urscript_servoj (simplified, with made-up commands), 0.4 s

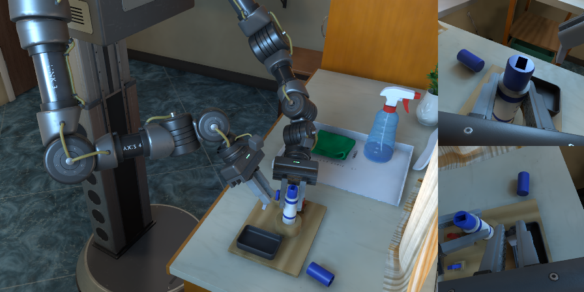R joints 19 22 -54 105 15 -70 -141, 537 -126 163, 67 7 -74, 10 -100 0, 14. L joints 38 10 -70 52 -19 18 -150, 572 -60 104, 31 -88 -36, -94 -34 0, 31. Torso joints 845. Base. Camera 846 -818 827, -44 69 -57, 84 54 0
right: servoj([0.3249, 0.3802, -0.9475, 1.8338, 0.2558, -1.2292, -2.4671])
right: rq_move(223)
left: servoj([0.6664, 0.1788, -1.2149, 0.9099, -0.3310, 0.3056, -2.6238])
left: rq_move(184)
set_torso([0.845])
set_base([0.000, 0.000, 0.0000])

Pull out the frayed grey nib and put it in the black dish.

right: servoj([0.2050, 0.2616, -0.6673, 1.6426, -0.0495, -1.1793, -2.4706])
right: rq_move(255)
left: servoj([0.6669, 0.1789, -1.2145, 0.9113, -0.3317, 0.3041, -2.6229])
left: rq_move(254)
set_base([0.000, 0.000, -0.0001])
